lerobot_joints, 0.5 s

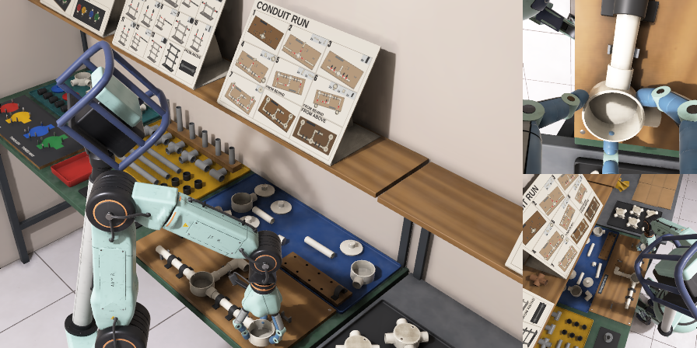R joints 19 -16 124 4 62 -20, 299 -93 38, -5 -1 -100, 100 -1 -5, 57, tips 0 -34 146, 33 20 146, -31 20 145. Torso joints 17. Base. Camera -88 -1115 1294, 29 76 -58, 93 -36 0
{"j1.pos": 19.2, "j2.pos": -15.9, "j3.pos": 123.5, "j4.pos": 3.6, "j5.pos": 61.7, "j6.pos": -19.8, "grip.pos": 40, "thumb_x.pos": 0.0, "thumb_y.pos": -33.7, "thumb_z.pos": 146.0, "index_x.pos": 33.2, "index_y.pos": 20.5, "index_z.pos": 145.5, "middle_x.pos": -31.3, "middle_y.pos": 19.6, "middle_z.pos": 145.3, "t1.pos": 16.6, "forward.pos": 0.0, "left.pos": 0.0, "turn_left.pos": 0.0}

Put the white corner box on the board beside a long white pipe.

{"j1.pos": 19.1, "j2.pos": -15.9, "j3.pos": 123.5, "j4.pos": 3.6, "j5.pos": 61.9, "j6.pos": -19.7, "grip.pos": 60, "thumb_x.pos": 0.0, "thumb_y.pos": -48.9, "thumb_z.pos": 146.3, "index_x.pos": 45.7, "index_y.pos": 26.7, "index_z.pos": 146.0, "middle_x.pos": -44.7, "middle_y.pos": 26.1, "middle_z.pos": 145.9, "t1.pos": 16.6, "forward.pos": 0.0, "left.pos": -0.1, "turn_left.pos": 0.0}
